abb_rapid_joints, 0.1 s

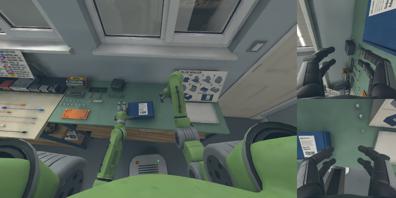R joints -2 -9 57 68 52 -138 144, 529 -181 201, 14 1 -99, 1 -100 -1, 59, tips 18 -38 147, 18 37 147, -18 38 147, -18 -38 147. L joints -11 -42 29 97 129 17 -136, 506 164 171, 96 1 -27, -27 0 -96, 60, tips 18 38 147, 18 -37 147, -18 -37 147, -18 38 147. Torso joints 814. Base. Camera 102 -5 849, 56 -4 -83, -6 -100 0
T_ROB_R: MoveAbsJ [-2.1,-9.1,57.4,67.7,52.4,-137.6,143.7], vmax, fine, tool0;
T_ROB_R: g_MoveTo 59.5;
T_ROB_R: Set_thumb [18.4,-38.3,146.6];
T_ROB_R: Set_index [18.4,37.2,146.9];
T_ROB_R: Set_middle [-18.4,37.7,146.8];
T_ROB_R: Set_ring [-18.4,-37.6,146.7];
T_ROB_L: MoveAbsJ [-10.7,-41.9,29.4,97.2,129.4,17.1,-136.0], vmax, fine, tool0;
T_ROB_L: g_MoveTo 59.5;
T_ROB_L: Set_thumb [18.5,38.0,146.7];
T_ROB_L: Set_index [18.4,-37.5,146.8];
T_ROB_L: Set_middle [-18.4,-37.4,146.7];
T_ROB_L: Set_ring [-18.4,37.5,147.0];
Set_torso [814.0];
Set_base [0.0,0.0,0.0];

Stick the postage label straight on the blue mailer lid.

T_ROB_R: MoveAbsJ [-2.1,-8.9,57.4,67.2,52.3,-137.8,143.8], vmax, fine, tool0;
T_ROB_R: g_MoveTo 60.0;
T_ROB_R: Set_thumb [18.4,-38.5,146.4];
T_ROB_R: Set_index [18.4,37.6,147.0];
T_ROB_R: Set_middle [-18.4,38.1,146.8];
T_ROB_R: Set_ring [-18.4,-38.4,146.6];
T_ROB_L: MoveAbsJ [-10.5,-41.4,28.6,97.4,128.6,16.5,-134.9], vmax, fine, tool0;
T_ROB_L: g_MoveTo 60.0;
T_ROB_L: Set_thumb [18.5,38.3,146.7];
T_ROB_L: Set_index [18.4,-37.9,146.8];
T_ROB_L: Set_middle [-18.4,-37.8,146.8];
T_ROB_L: Set_ring [-18.4,37.9,147.0];
Set_base [-0.1,0.0,0.0];
